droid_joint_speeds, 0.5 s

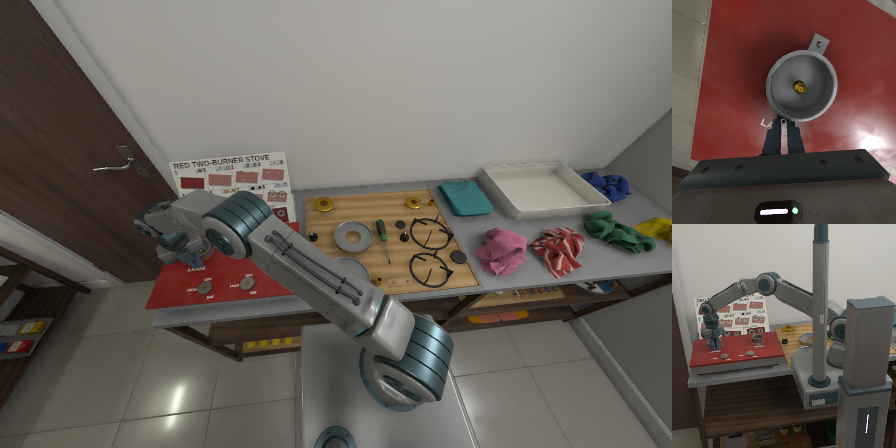R joints -54 62 9 58 -8 61 33, 411 577 91, -1 1 -100, 49 -87 -1, 8. Torso joints 554. Base. Camera -1 144 759, 63 -6 -78, -9 -100 0

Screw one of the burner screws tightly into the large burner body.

[-0.20, 0.03, -0.40, -0.07, 0.40, 0.02, 1.75, 1.00, 0.000, 0.000, 0.000, 0.000]
